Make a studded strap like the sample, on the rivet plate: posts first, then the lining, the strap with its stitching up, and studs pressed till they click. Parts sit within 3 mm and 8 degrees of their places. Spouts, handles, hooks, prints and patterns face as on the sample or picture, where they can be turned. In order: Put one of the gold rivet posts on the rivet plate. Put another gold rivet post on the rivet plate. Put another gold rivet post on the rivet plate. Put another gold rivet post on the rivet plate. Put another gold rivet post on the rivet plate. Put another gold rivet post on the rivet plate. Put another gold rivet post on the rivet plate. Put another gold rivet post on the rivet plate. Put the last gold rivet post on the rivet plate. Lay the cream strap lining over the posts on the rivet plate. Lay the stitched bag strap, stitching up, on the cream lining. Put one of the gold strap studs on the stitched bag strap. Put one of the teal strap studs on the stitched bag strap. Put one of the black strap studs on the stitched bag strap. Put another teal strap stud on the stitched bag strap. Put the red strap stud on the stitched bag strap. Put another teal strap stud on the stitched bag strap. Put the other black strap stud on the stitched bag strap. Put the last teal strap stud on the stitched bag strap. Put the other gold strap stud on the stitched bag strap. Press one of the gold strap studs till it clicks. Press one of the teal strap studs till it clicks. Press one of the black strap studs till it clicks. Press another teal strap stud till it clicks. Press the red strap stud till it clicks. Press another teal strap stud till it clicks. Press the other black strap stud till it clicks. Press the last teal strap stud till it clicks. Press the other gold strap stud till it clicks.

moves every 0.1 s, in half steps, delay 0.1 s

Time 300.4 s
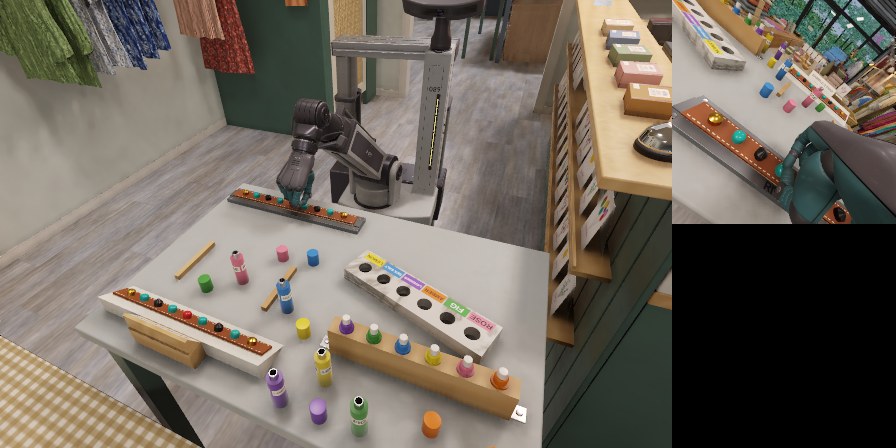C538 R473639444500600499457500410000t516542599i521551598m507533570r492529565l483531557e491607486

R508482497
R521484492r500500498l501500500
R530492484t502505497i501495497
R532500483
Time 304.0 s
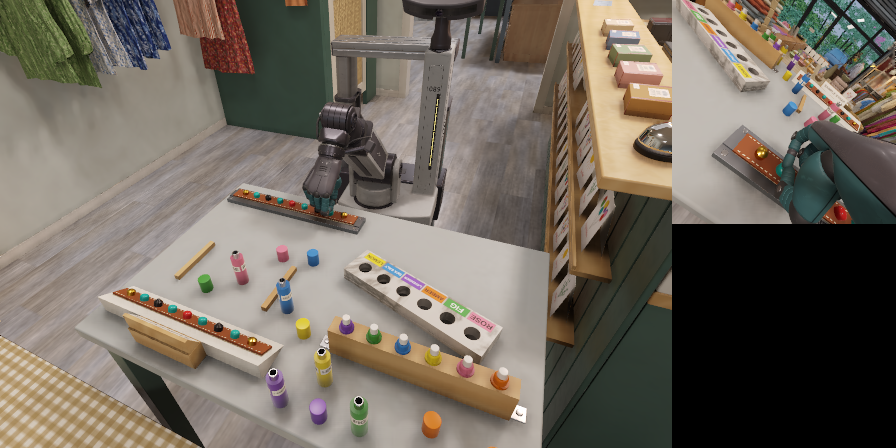C538 R490639436500600499457499410000t516543597i521551597m507533571r492529564l483530557e504607480

R497502497i500496502
R500492497t503504503
R506486497
R519488491i501496497
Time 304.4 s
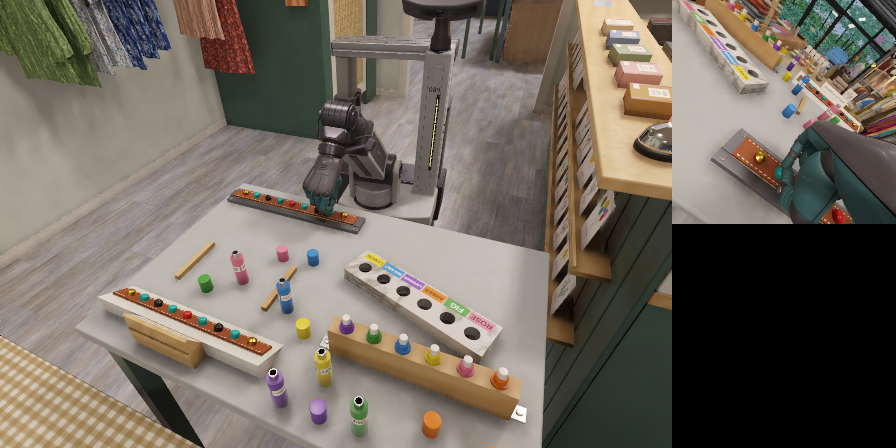C538 R490638436500600500457500410000t516542602i520551602m507532570r492529564l483530557e505606480

R530492484t502506498
R532500483
R526506486
R515514492
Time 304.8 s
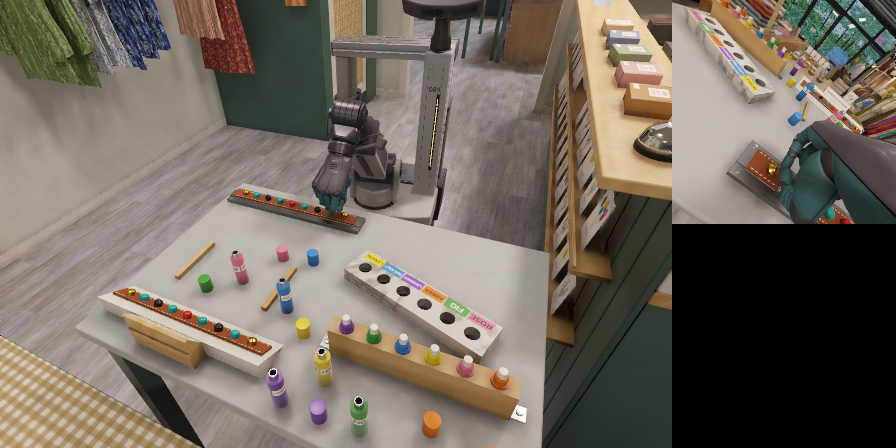C538 R497636433500600500457500410000t516542603i521551602m507533570r492529564l483530557e509604477

R503520497t502502499i500497499m500500499r499499498l500501499
R499522499t502500500i500500499m500500501r499500499l501501501
R497526497t502501500i500498499m500500505r499501502l501501504
R497532497t503504500i501496499m500500504
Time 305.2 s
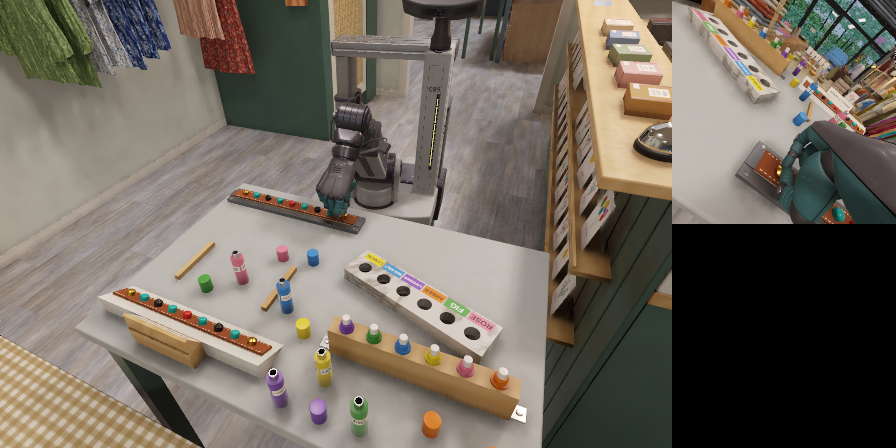C538 R498639432500600500457500410000t515542600i521551600m507532570r492529564l483531557e511606477

R499536499t503505501m500500501r500501500l501500502
R499536499m500500498r500500497l501500499
Rm500500497
Rr500499497
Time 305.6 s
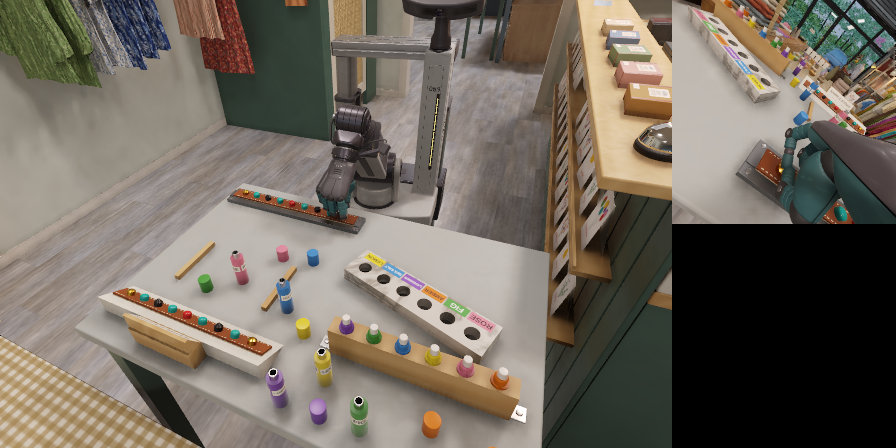C538 R498639432500600499457499410000t516543597i522550596m507532572r492530565l483531558e511607477

Ri499498504
R499528499m500500499l501500500
R499512499i499498503
R494492500
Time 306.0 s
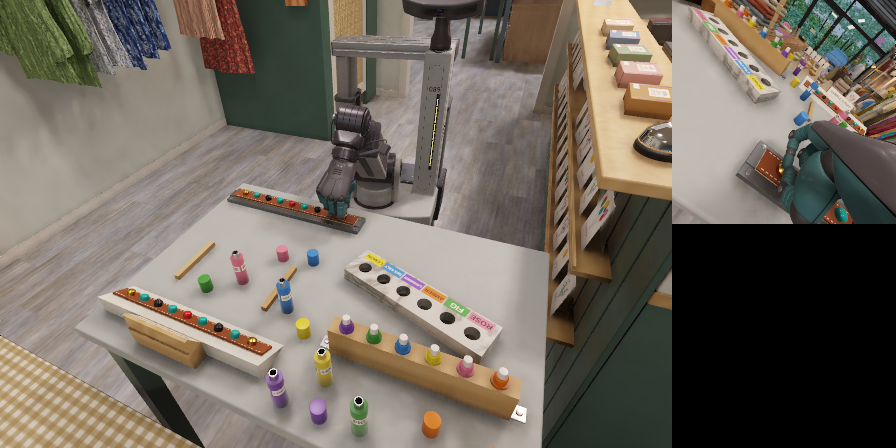C538 R498639432500600499457500410000t515543597i522550597m507532570r492529564l483531557e511607477

R483466504i499497501
R468446511
R440444518i500495497
R415456525
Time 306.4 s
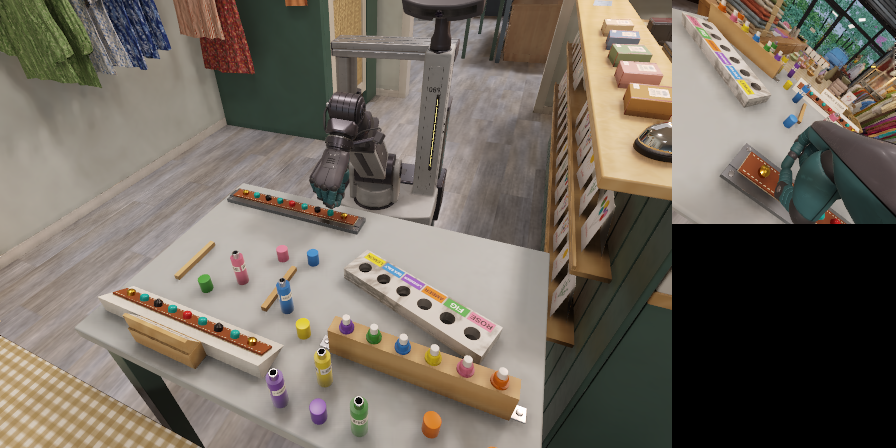C538 R493631434500600500457500410000t516542603i520551602m507532570r492529564l483531557e508601477

R402466530
R402470530
R408474527
R415476525t502503499i500498498m500500499r500500498l500500499
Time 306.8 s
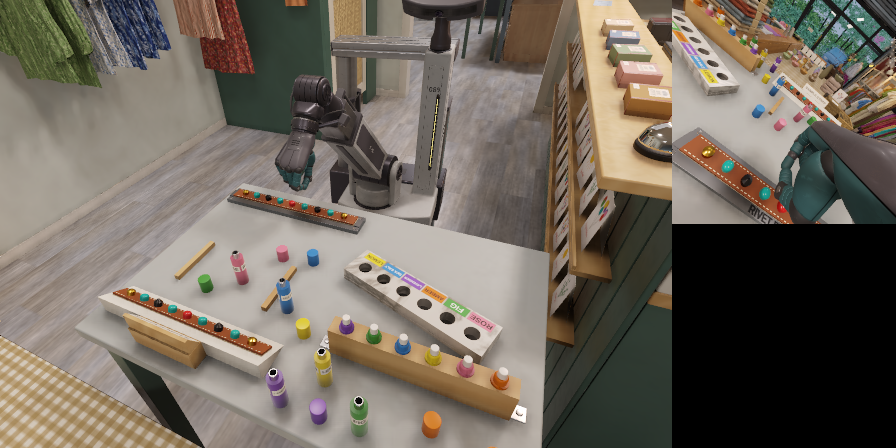C538 R473623441501600500457500410000t516542603i520551602m507532570r492529564l483531557e492593481

R430480520t502500500i501500499m500500502r499500500l501500502
R446486515m500500504r499501502l501500504
R464492510m500501506r499501504l501500505
R476496505i500499499m500501505r500501503l501500505
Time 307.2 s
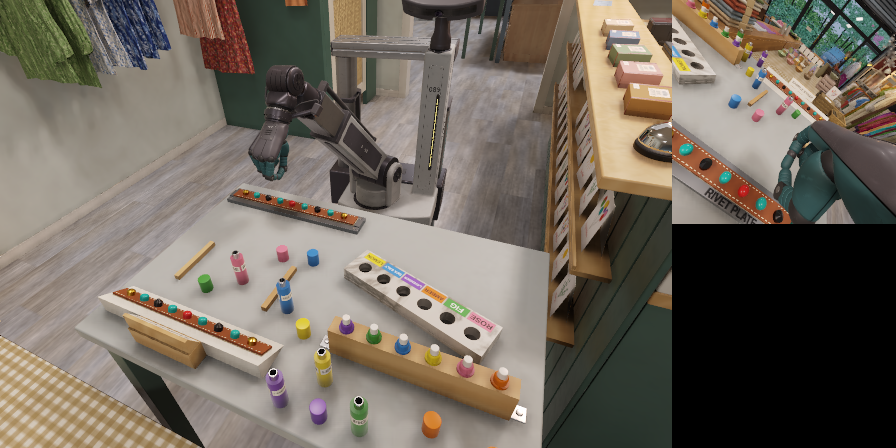C538 R459619445501600500457500410000t517541603i521552602m507532572r492529566l483531558e479588485

Rm500501504r500500502
R496500499r500500501l501501503
Rm500500502
hold
Rt501500500i500500499r499500500
Rt500495502i499506502m500501503r499500502l500500502
Rt500486503i499517504m500502506r500500505l500500505
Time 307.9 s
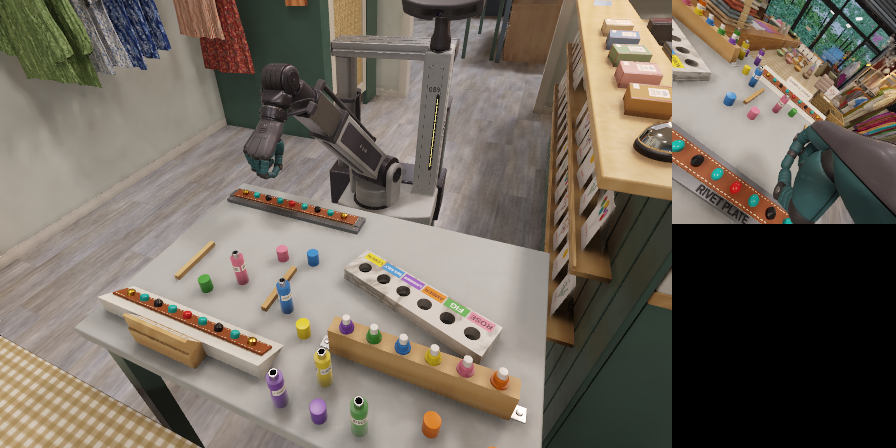C538 R457618446500600500457500410000t517541603i521552601m507533578r492530570l483531562e477587486

Rt499481502i496522503m499503508r500501507l500501504
Ri497517502r500501504l500501503
Rt500491500r500501503l500501502
Rl500501504
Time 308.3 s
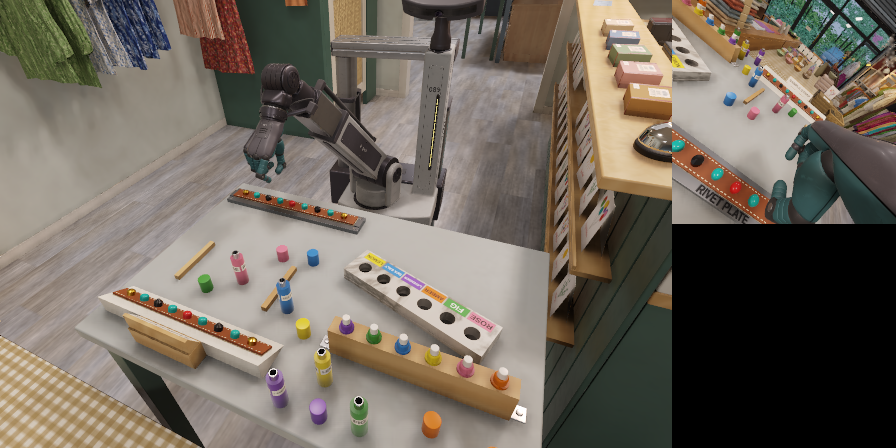C538 R457618446500600500457500410016t516524606i517573605m506536586r492531577l482532567e477587486

hold
hold
hold
hold
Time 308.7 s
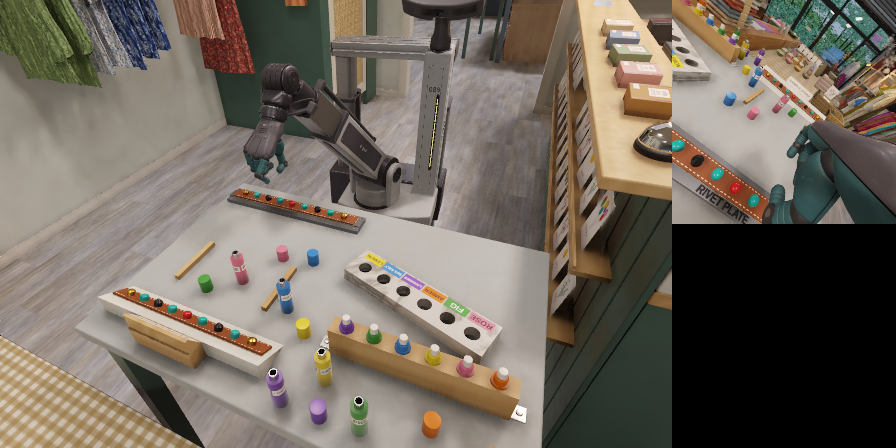C538 R457618446500600500457500410020t517520606i517576605m506536586r492531578l482532570e477587486

hold
hold
hold
hold
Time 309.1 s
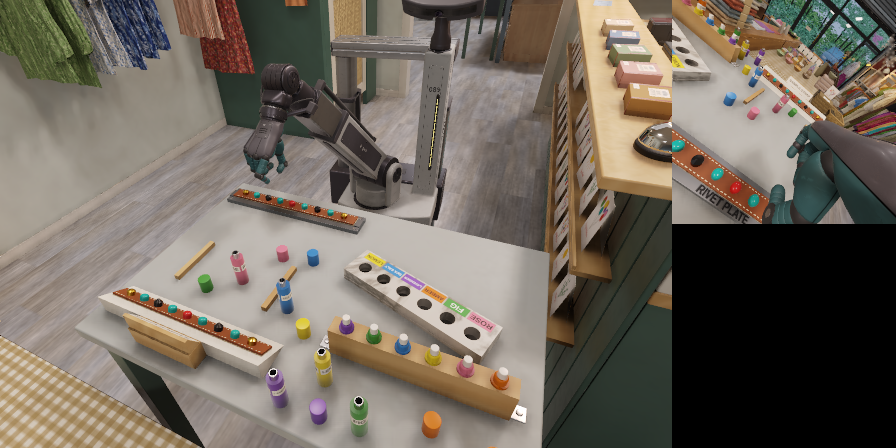C538 R457618446500600500457500410020t517520606i517576605m506536586r492531578l482532570e477587486

done
